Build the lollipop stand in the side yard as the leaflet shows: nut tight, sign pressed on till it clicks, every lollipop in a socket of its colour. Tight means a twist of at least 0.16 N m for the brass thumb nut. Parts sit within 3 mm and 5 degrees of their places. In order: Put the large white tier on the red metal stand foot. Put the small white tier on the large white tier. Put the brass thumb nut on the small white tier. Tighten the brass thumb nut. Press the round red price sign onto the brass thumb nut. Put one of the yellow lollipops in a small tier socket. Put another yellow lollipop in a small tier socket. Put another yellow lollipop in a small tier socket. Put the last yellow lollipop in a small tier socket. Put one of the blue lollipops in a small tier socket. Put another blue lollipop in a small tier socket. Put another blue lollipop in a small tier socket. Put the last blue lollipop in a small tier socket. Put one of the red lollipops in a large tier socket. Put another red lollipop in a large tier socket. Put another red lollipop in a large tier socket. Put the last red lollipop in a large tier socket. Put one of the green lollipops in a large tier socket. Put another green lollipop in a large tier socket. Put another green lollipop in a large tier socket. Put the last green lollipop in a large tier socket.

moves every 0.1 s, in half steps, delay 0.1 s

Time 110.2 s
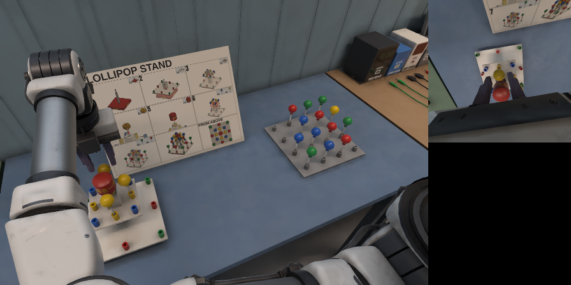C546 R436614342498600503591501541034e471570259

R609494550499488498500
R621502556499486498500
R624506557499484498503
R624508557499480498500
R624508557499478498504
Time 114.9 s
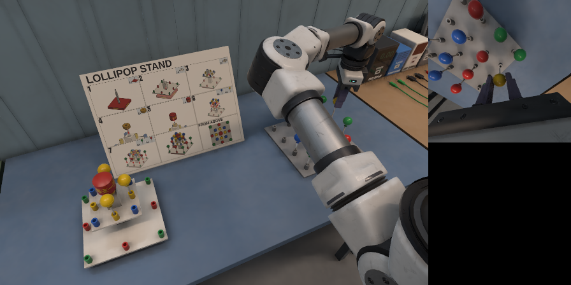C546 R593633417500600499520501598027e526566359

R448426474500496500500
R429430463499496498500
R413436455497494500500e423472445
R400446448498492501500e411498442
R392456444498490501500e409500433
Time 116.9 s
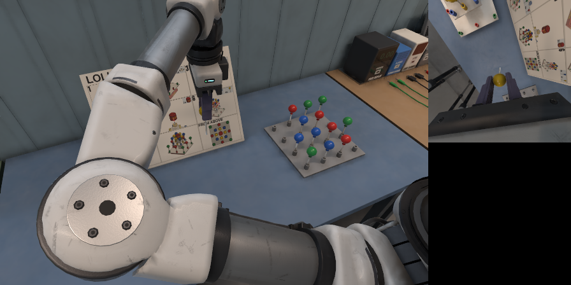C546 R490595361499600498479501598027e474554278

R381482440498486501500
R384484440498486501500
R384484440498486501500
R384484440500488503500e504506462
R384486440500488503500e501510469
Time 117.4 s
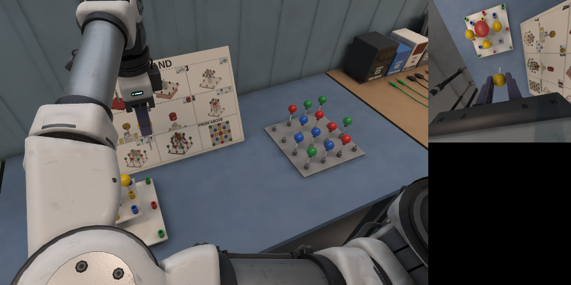C546 R460591345499600498467502594027e475555263

R384494440500490503500
R388504442500492500500
R403526448500494500500
R424548460
R455576477500498503500
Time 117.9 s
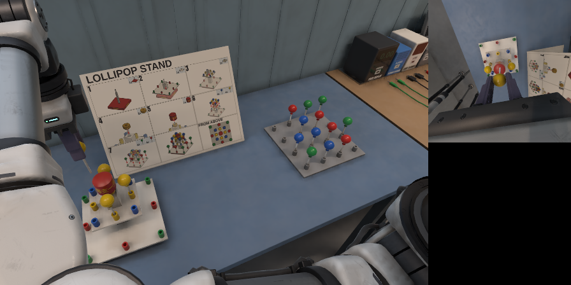C546 R433593330500600498460502592027e475558257

R481594492
R494588499498500501500
R500568500
R500536500
R500514500
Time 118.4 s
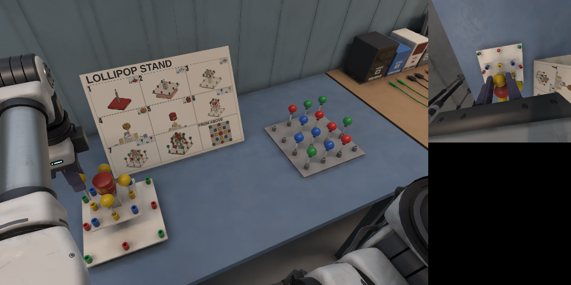C546 R429612328499600497459502591027e473567253

hold
hold
R500506500
R500512497
R500522497
R499526498
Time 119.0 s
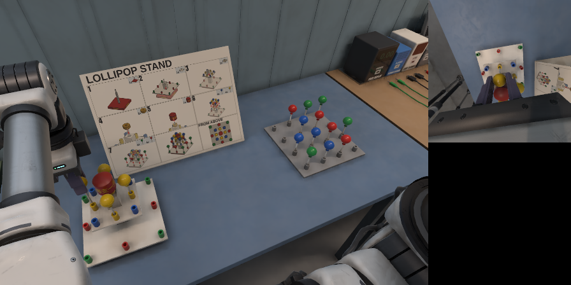C546 R429613328499600497459502591027e473569253

R500524500
R500518500
R500510500
hold
hold
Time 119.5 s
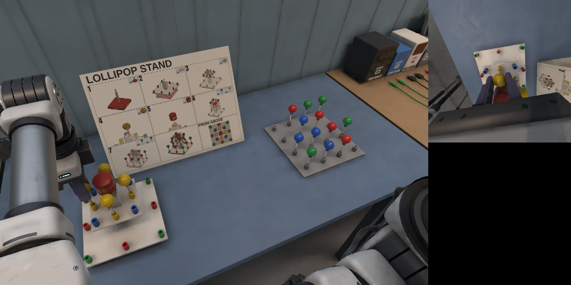C546 R429619328499600498459502591027e473571252

R500500500500500500515
R500500500500500500508
hold
hold
hold
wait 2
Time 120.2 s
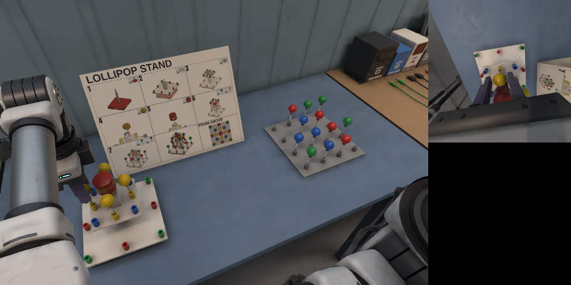C546 R429619328499600498459502591035e473571252

hold
R500478500
R504454502
R520444510
R545452519499502498500e504482505
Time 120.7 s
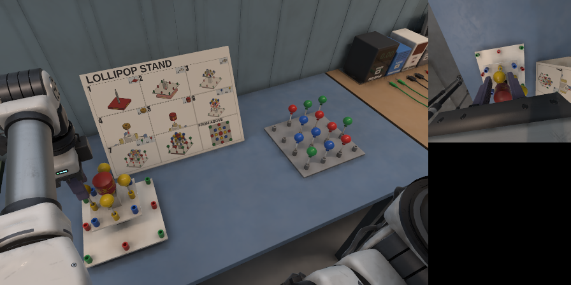C546 R429616328499600498459502591035e473569252

R570466532499504498500
R591478541500508500500
R608490546502510499500
R618502549502512499503
R621510554500514497500
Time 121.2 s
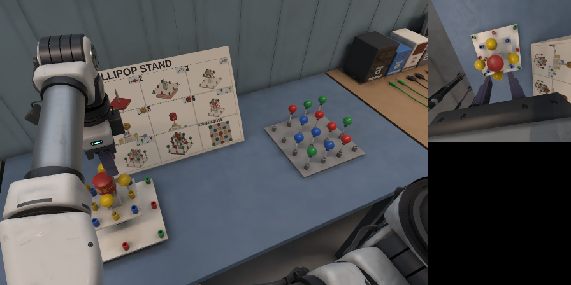C546 R448607336499600498464502593035e474565254

R622516555500514497505
R621520554502516499500
R623524552502516499507e490506553
R621526554500518497500
R620530552500518497500
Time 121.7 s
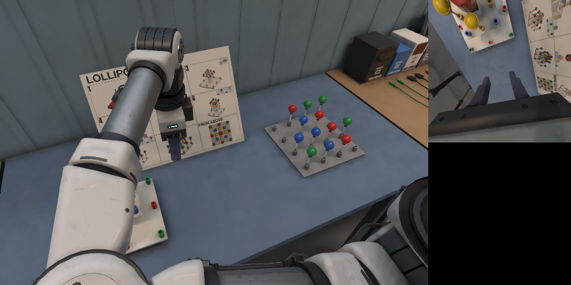C546 R478611350498600498476501597042e472564263

R620530552502518499500
R620530552502518499500
R620530552500518497500
R619532550500518497503e509510601
R620530552502516499500e516512606
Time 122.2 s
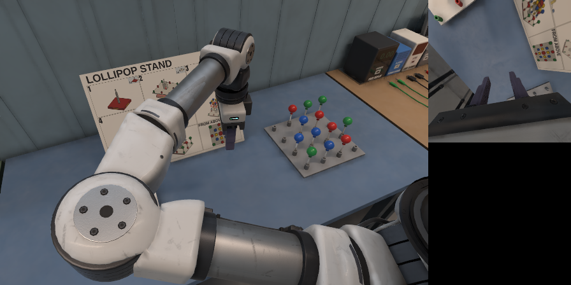C546 R508618364499600498492502600042e471564284

R620532552502516499500
R620532552502514499500
R617532552502512499500
R616532550502510499500
R611532546500510497500
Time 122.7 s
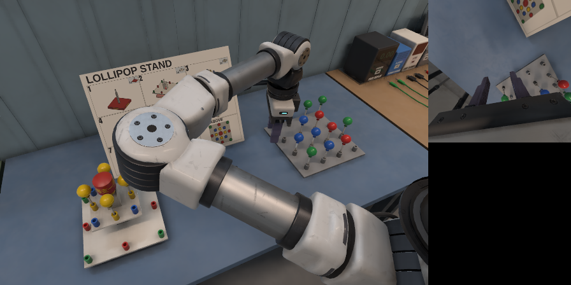C546 R538626378500600499505501600045e478566313

R589530538
R563524527502504499500
R532514513
hold
hold
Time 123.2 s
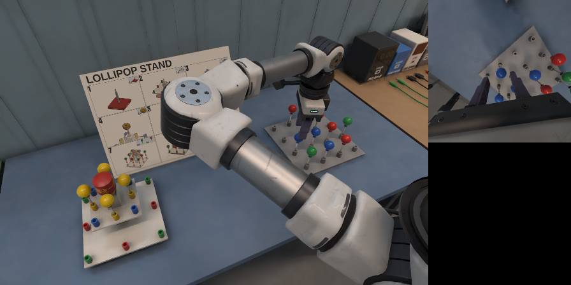C546 R558633386500600499510501599045e489568331

hold
R498518501500500500497
R499534498500500500495e498522504
R499544498e494528502
R499538498
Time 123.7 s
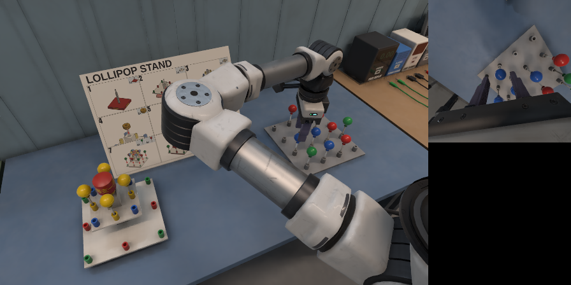C546 R558636386501600499510501600045e488570331

R499524498
hold
hold
R500500500500500500483
hold
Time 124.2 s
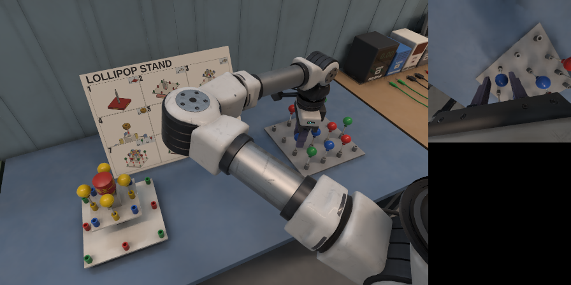C546 R558641386501600499510501599040e488573332

hold
hold
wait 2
R500478500
R497458500
R480452490500498500500
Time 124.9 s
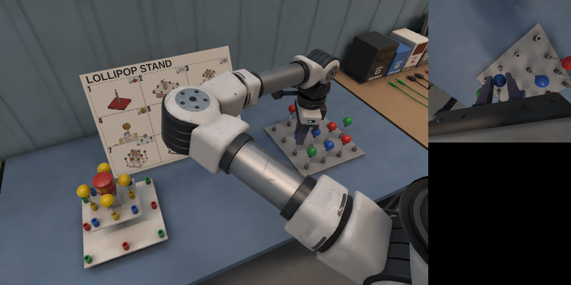C546 R558640386501600499510501599027e488572331

R455460477500494500500
R423458461500488500500
R402452451500482500500
R392450444498476501500e448482389
R391450442498472501500
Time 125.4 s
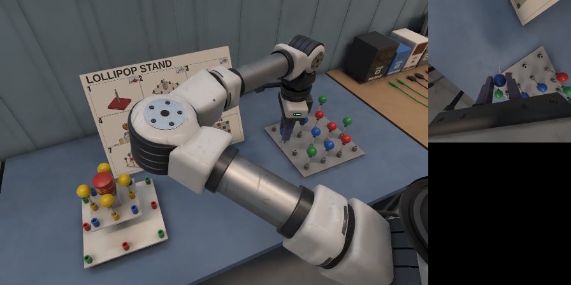C546 R544628379501600500502500600027e480566317

R391452442497470500500
R388450442498466501500
R388452442498464501500
R388452442498462501500e492488393
R389452444498460501500e498490398
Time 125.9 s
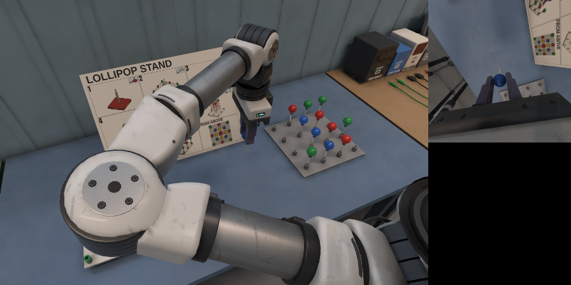C546 R514615362500600500472501596027e472561286

R388452442498458501500e505488408
R388452442497458502500
R388454442498460501500
R388454442498460501500
R388454442498460501500
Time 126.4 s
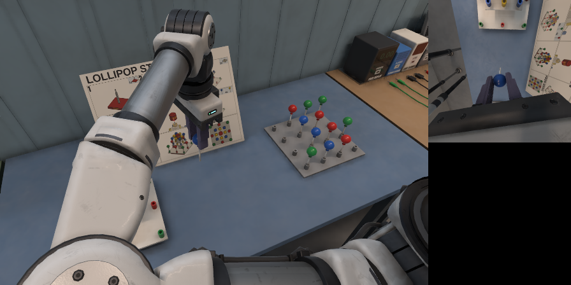C546 R486603347500600499440501580027e474558262

R389454444498460501500e516486452
R388456442498462501500e514490462
R388464442498466501500e513492470
R388472442498470501500e510494477
R396488446498474501500e505500484
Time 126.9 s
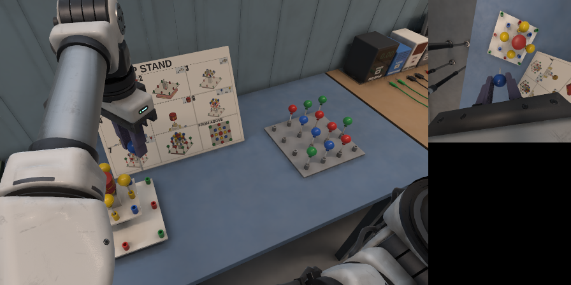C546 R458592332501600498417502556027e478555250

R404506450498478501500e502506489
R417530457497484502500e497518490
R429548463498488501500
R449568473498492501500
R465580481
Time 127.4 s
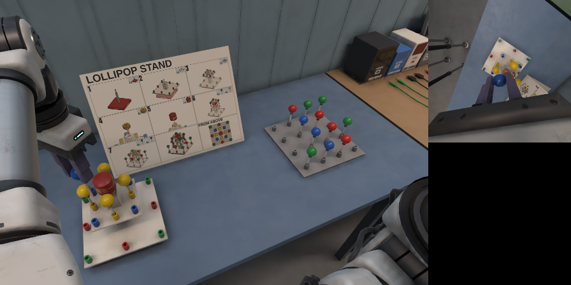C546 R436597320502600497409503542027e478558247

R480578490
R490564497501500502500
R497538500
R500514500
hold
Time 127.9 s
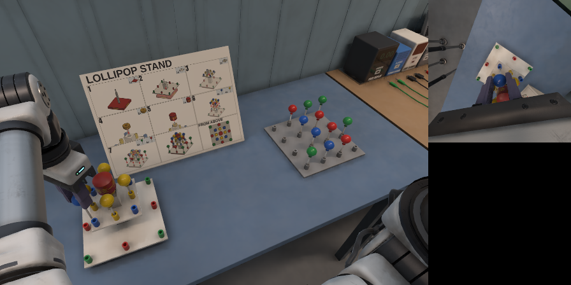C546 R433612318501600497409502541027e477566244

hold
R501502502500500497500
R501504502
R501510502
R500514500499500498500
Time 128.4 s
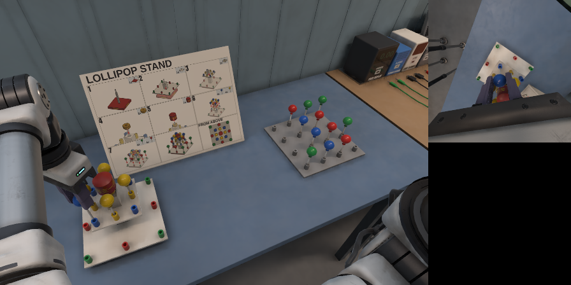C546 R433613318502600497409503541027e477566244

R500520500
R500524500
R500522500
R500516500
R500510500
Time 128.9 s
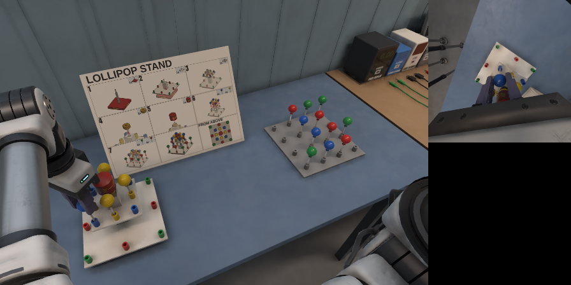C546 R433618318503600497409504541027e476569244

hold
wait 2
R500500500500500500514
R500500500500500500508
hold
hold
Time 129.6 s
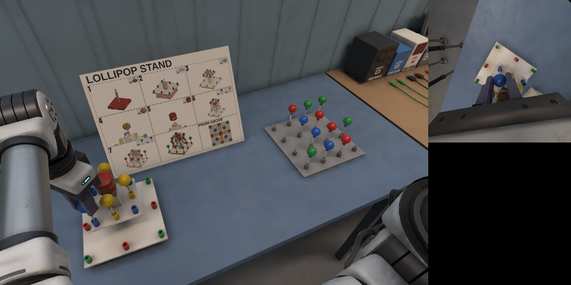C546 R433619318503600497409504541027e476569244

hold
hold
hold
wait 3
R500474500
R504452502
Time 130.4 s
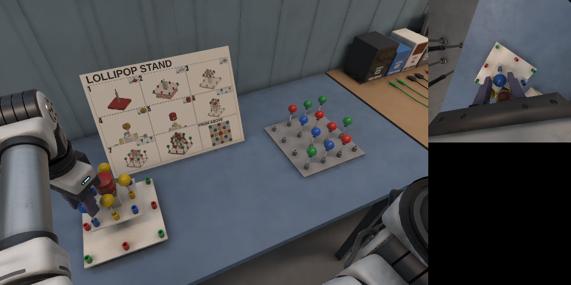C546 R433619318503600497409504541035e476569244

R520442510
R540450520500504500500
R567462535500510500500
R588474546500516500500e500488510
R607488554502522499500
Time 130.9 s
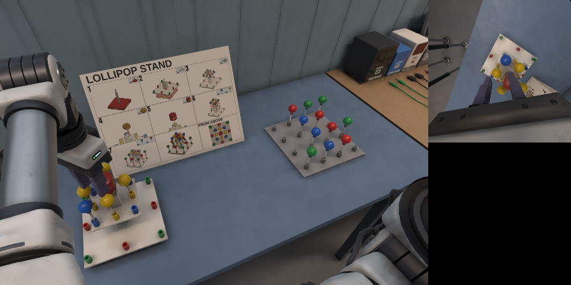C546 R443607323502600496411504545035e477563245

R616500560502526499503
R620508562502530499500
R620512562500534500504
R620516562502536499500e484504552
R620520562502538499500e483506561
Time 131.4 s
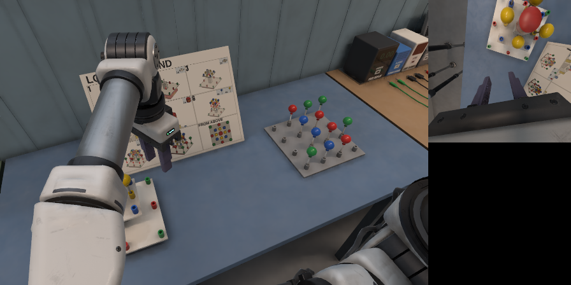C546 R472608339501600496425503566039e476561251

R620524562502540499500e483508571
R619526560502542499504e485508579
R619526560502544499500
R619528560502544499500
R619528560502542499500
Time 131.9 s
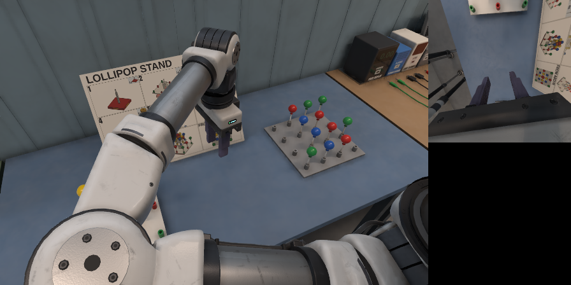C546 R499613353500600497450502587043e472562270

R619528560503542498500
R619528560503542498500e514514618
R619530560502540499500
R619530560502536499500
R619528560502534499500
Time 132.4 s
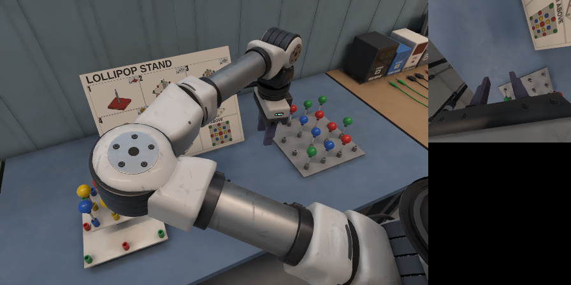C546 R531621371500600498488501599043e474564299

R618528559502532499500
R618530559502530499500e560520615
R616532560502526499500
R611532556502520499500
R590528545502514499500
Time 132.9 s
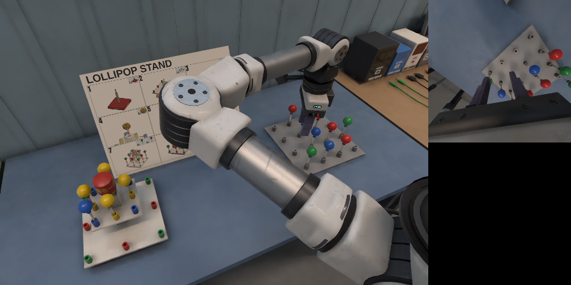C546 R561629386500600499514501599043e488567330

R561522531502508499500
R531512517502504499500
R510504507
hold
hold
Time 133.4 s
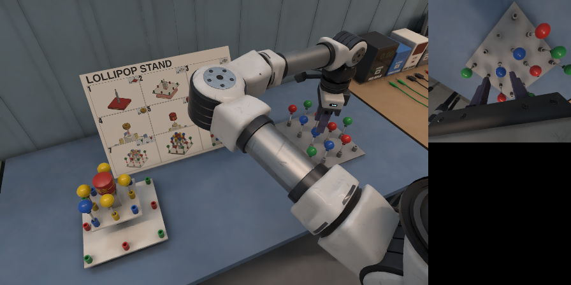C546 R572633392501600499520501598043e498569342

R497518500
R497536500500500500497
R498544501
R501538502
R500524500
hold
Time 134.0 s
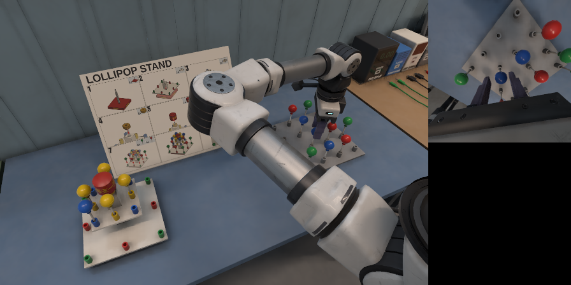C546 R572639392501600499520501598040e498573343

hold
R500500500500500500483
hold
hold
hold
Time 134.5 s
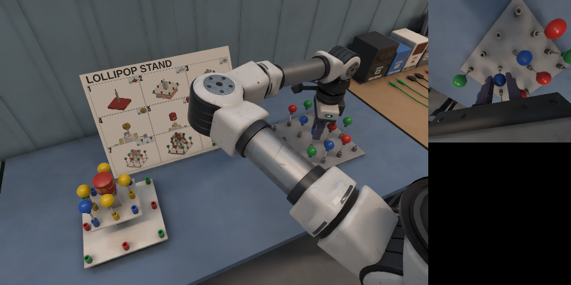C546 R572641392501600499520501598026e498573343

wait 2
R500480500
R496460498
R477452493
R451458482
R419456473499502498500e446488438
R398452465e431490416
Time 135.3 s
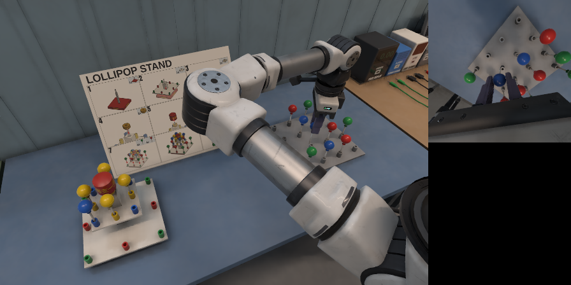C546 R567633390501600500520500598026e495569338

R384450460498504501500
R383450458
R381450460498504501500
R380452458498506501500
R380452458498506501500e461494399
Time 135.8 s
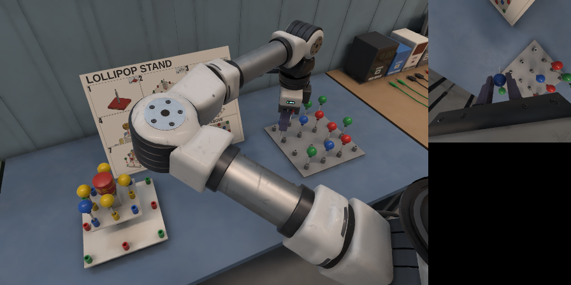C546 R539621380501600499523500597026e479565315

R380452458498506501500e469502406
R381452460498506501500
R381454460500506503500
R381454460500506503500e491482412
R380454458500506500500e500466414
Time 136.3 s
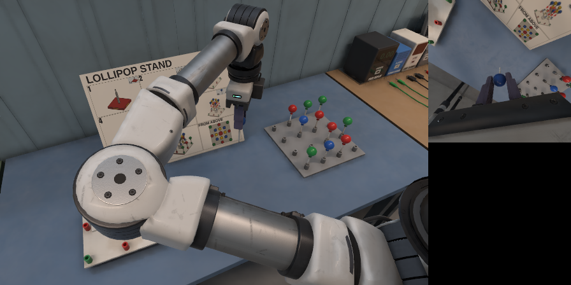C546 R509608369500600499528501596026e472564290

R379454459498506501500
R379456459500506503500
R379460459500506503500
R376464456501506502500
R376468456500506500500e512476456
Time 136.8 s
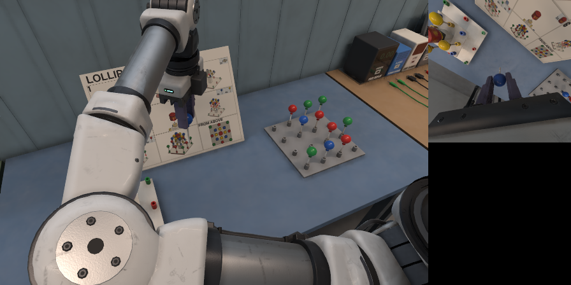C546 R479597358499600499534501594026e472560272

R376474456500506503500e512474466
R380482458500504503500
R384494460500504503500
R394506463
R405516467500504503500
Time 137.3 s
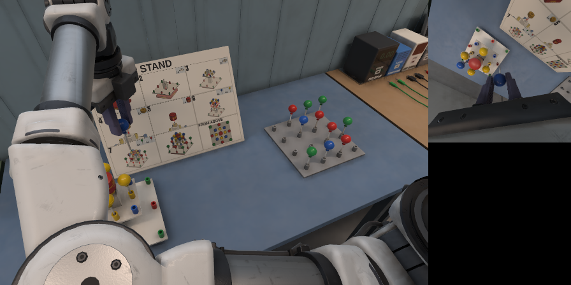C546 R448592346499600500538501593026e474557264

R419532473
R432546476
R448562482
R460568487500502500500
R477570493
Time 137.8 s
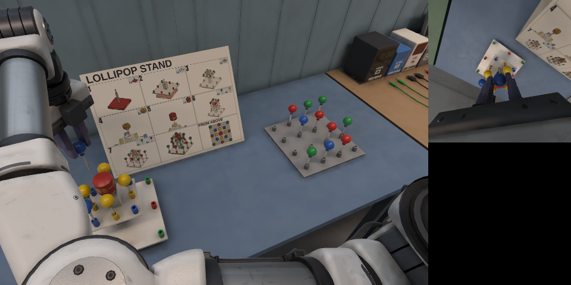C546 R429600339498600500539501592026e472563263

R488560497
R496538498
hold
hold
hold
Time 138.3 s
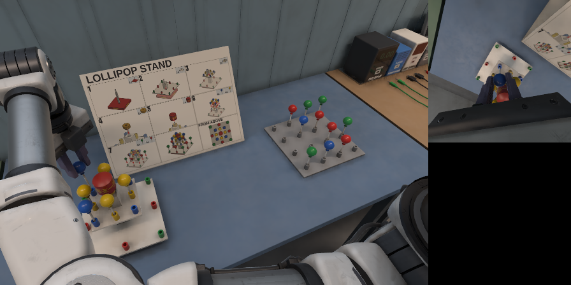C546 R426612338498600500540501592026e471569262

R500506500497500500500
R500514500
R500522500
R500526500
R500524500
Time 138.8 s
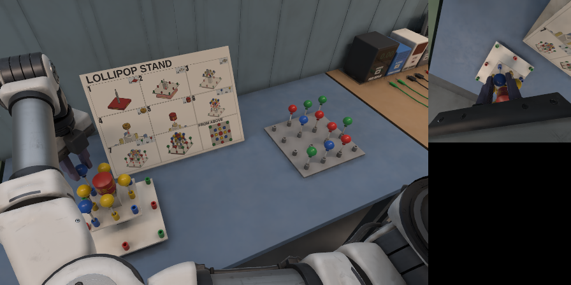C546 R426616338499600499540502592026e471570263

R500520500
hold
R500504500
hold
hold
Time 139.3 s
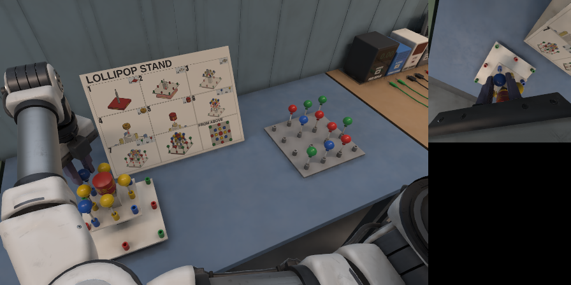C546 R426619338498600499540502592026e470571262

R500500500499500498515
R500500500499500498509
hold
hold
hold
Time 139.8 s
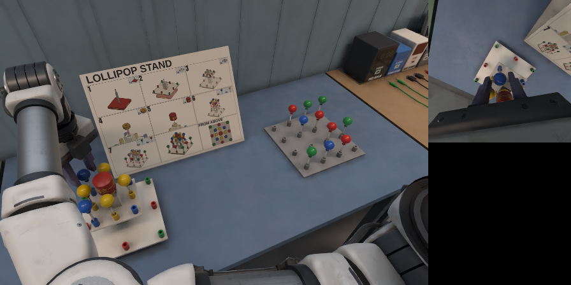C546 R426619338499600498540502592035e470571262

hold
hold
hold
R500474500
R504450502
R522440506501502502500
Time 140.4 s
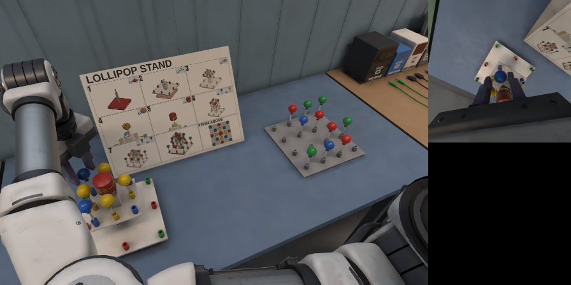C546 R426616338499600498540502592035e471571263

R547450512500504500500
R577464519500508500500
R601476527500512500500
R617492529500518500500e503498490
R625502533500524497503
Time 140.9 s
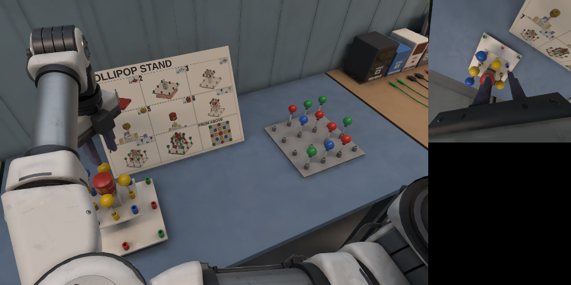C546 R440606342498600498545502589035e472564261

R631510534500526497500
R631514534500528497504
R633518532500532497500
R631522534500534497500
R631524534500536497500
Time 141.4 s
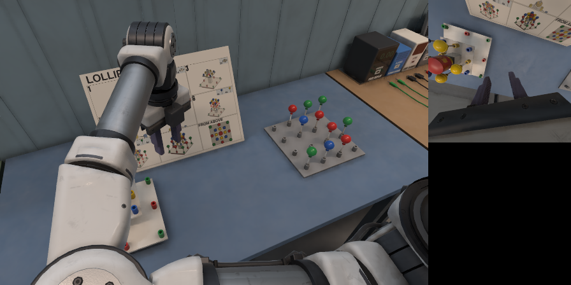C546 R475609351498600499567502574039e472565263

R631526534500536497503
R631526534500536497500e494512568
R631528534500536497500
R629528535500536497500
R628528533500536497500
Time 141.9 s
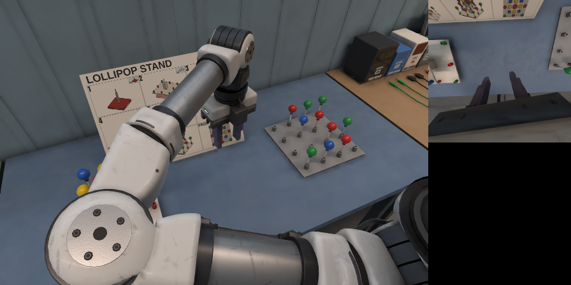C546 R508615360499600500587501550042e470566278

R629528530500536497500
R629530530502534499500
R628530533500532500500
R628528533499530498500
R630528532500528497500e548514616
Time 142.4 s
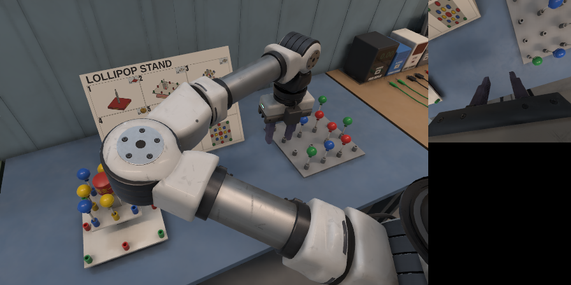C546 R537622368500600500597501525042e475566305

R629530530500526497500
R624532531502522499500
R617532529502518499500
R595528523502512499500
R568522516
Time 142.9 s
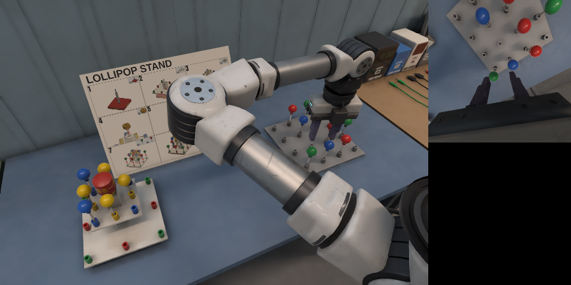C546 R571631377500600499600500502042e490569334

R536512511500502500500
hold
R500500500
hold
hold
